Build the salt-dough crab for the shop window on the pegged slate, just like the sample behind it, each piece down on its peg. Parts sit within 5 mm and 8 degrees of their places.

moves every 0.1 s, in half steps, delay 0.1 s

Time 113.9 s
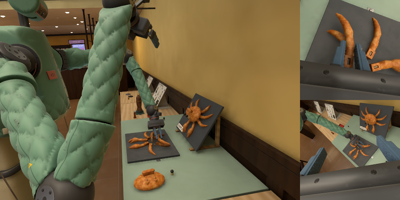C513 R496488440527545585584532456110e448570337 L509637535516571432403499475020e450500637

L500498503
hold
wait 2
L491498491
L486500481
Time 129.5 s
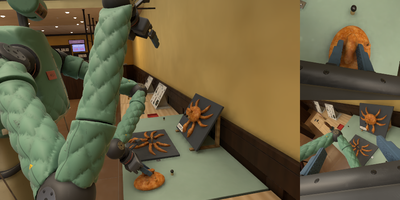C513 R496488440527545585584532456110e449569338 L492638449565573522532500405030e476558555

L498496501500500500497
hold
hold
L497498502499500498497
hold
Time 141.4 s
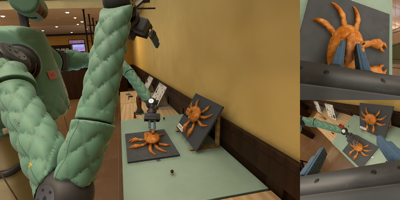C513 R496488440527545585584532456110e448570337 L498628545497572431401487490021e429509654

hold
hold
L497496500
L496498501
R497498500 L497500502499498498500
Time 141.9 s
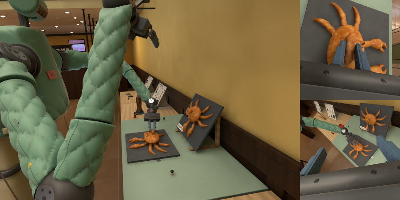C513 R496487440527545585584532456110e448570337 L498628545497572431401487490021e429510654

L497502502
L496504501500500500500
L497506500
L497506500
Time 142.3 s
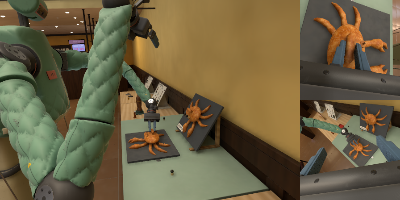C513 R496487440527545585584532456110e448570337 L498628546498571430401488490021e428510655

L497504500
L496502498500500500509
L496504498
hold
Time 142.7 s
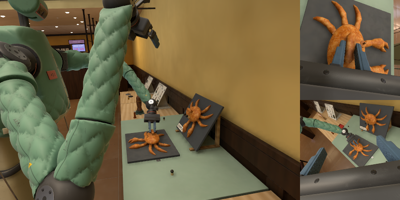C513 R496488440527545585584532456110e448570337 L498630545498571430401487490021e429511655

L497494500
hold
hold
hold
hold
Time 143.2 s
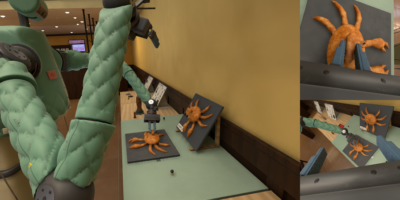C513 R496488440527545585584532456110e448570337 L498630545498572430401487490021e429511654

hold
L496496501500500500510
L496496501500500500505
hold
L497496500
R497498500 L497490500
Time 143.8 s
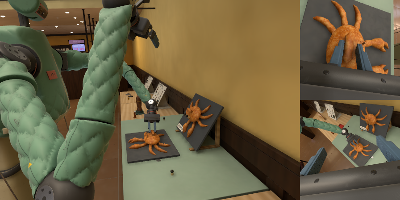C513 R496488440527545585584532456110e448570337 L498630546498572430401487490026e428511655

L497478500
L499464508500498500500
L502450526500494500500
L504454554499488498500
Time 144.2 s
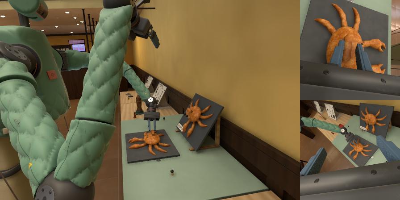C513 R496488440527545585584532456110e448570337 L498625547499572430402487488026e427509656

L509476585498480497500e446494531
L514494605498474497500e439506532
L517504609499472496500
L517510609499470496500
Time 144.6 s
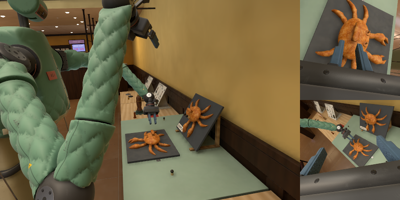C513 R496487440527545585584532456110e449570337 L501620565511571430404489473026e414506663

L514514605499468496500
L516510607499464496500
L513508604499464496500e455508516
L513510607501464494500
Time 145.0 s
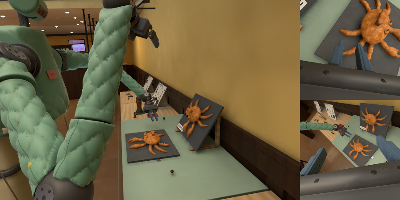C513 R496488441527545585584532456110e448570337 L505623589530569435413491451026e398509670

L516510604501464494500
L516510607501462494500
L513510604501462494500
L515508603501462494500
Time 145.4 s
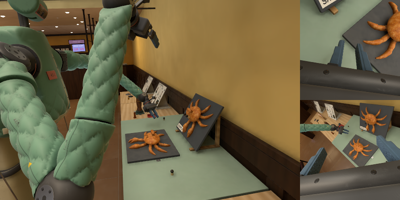C513 R496488441527545585584532456110e448570337 L508626612549568445429494429026e387511673

L514510605501464494500
L516510607504464495500
L516510604504466495500e497508500
L517508606502468496500e499514498
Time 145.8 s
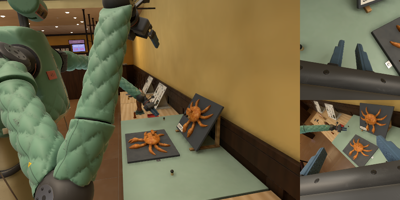C513 R496488441527545585584532456110e448570337 L512629635564567462451497413026e379513674

L514508605502470496500e503520498
L511508598502474496500e508522497
L512504578503482498500e509520496
L508504559502486499500e514520495
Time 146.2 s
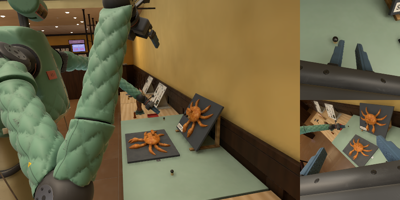C513 R496488441527545585584532456110e448570337 L515632657572565476469499405026e377516675

L503502535502492499500
L501498519502496499500
hold
hold
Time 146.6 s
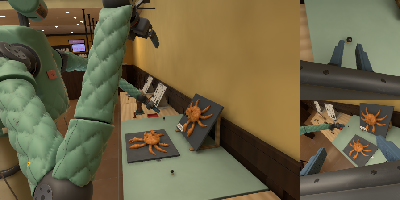C513 R496488441527545585584532456110e448570337 L517633665573565480474500404026e376518674

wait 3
L498496497
hold
hold
L513500493
L528508487500498500500
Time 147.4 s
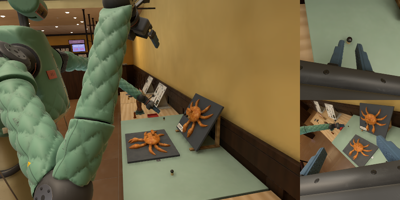C513 R496488441527545585584532456110e448570337 L517633665573565480474500403026e376518674

L546524482
L554536479
L538546485
L517546493
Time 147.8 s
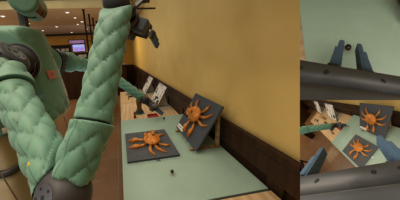C513 R496488441527545585584532456110e448570337 L526638662574565480474500403026e386523672

L500532500
L498518497
L496504498
hold
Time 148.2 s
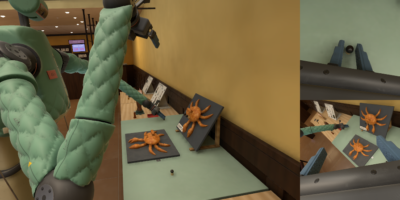C513 R496488441527545585584532456110e448570337 L528646661574565481475500403026e388530670

hold
hold
L499496498500500500497
hold
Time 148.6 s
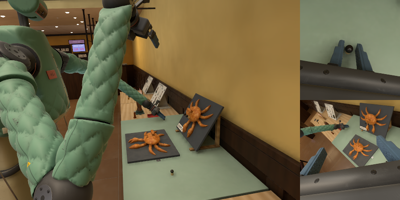C513 R496488441527545585584532456110e448570337 L528647661574565481475500403026e389531669

L497496500
L497496500502500499497
hold
L498496497500500500497
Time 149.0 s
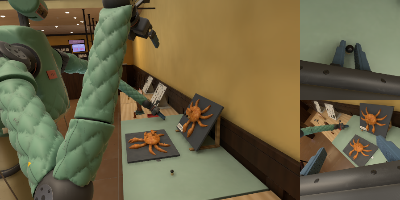C513 R496488441527545585584532456110e448570337 L528647661574565481475500403020e388531669

hold
L499496498500500500497
L499496498
hold
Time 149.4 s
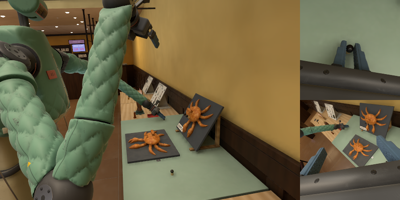C513 R496488441527545585584532456110e448570337 L528647661574565481475500403017e388531669

L498494497
L498482497
L496468495
L489456478
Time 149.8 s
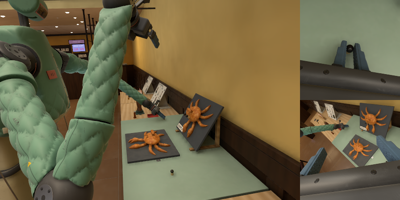C513 R496488441527545585584532456110e448570337 L528645661574565481475500403016e388530670

L483450456
L474458430500498500500
L467468413
L464474403
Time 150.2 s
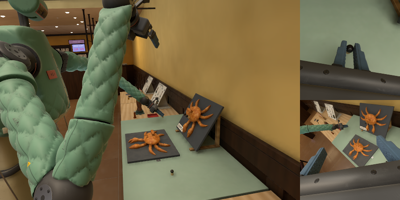C513 R496488441527545585584532456110e448570337 L524636650574565482476500403016e386520672

L461478402500498500500
L461478402e516478498
L463478404500498500500
L463480404
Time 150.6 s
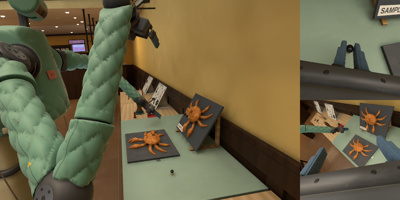C513 R496488441527545585584532456110e448570337 L517633632574565483477500403016e387512673

L462478399500498500500e510504497
L461480402e508514497
L461480402498498501500e509520496
L464478403e516514496
